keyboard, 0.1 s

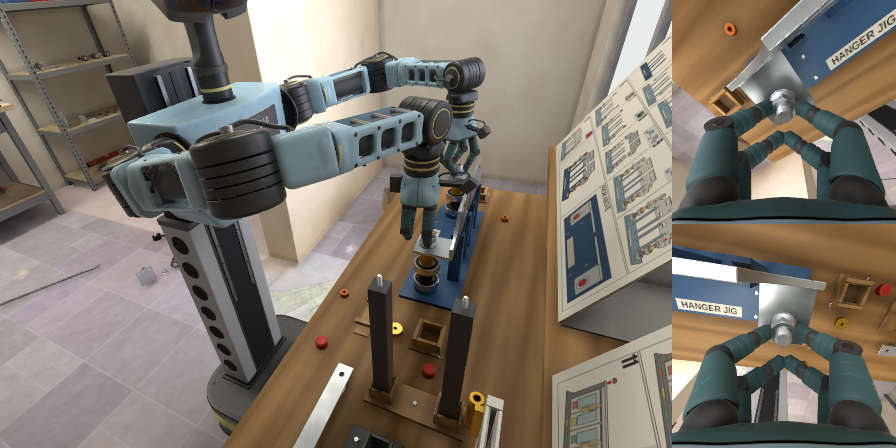R 119 401 551, 0 100 0, -31 0 -95, 18, tips 18 -17 130, 19 17 131, -19 6 126, -19 -5 126. L 264 401 829, 0 100 0, -90 0 -43, 18, tips 18 17 130, 19 -17 131, -19 -5 127, -19 6 127. Base. Camera 543, -5 55 83, 100 10 0

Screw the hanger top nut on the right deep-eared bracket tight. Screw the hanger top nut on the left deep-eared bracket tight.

R> d3 w2 e12 x15 thumb 0 -1 0 L> d4 s1 e12 x15
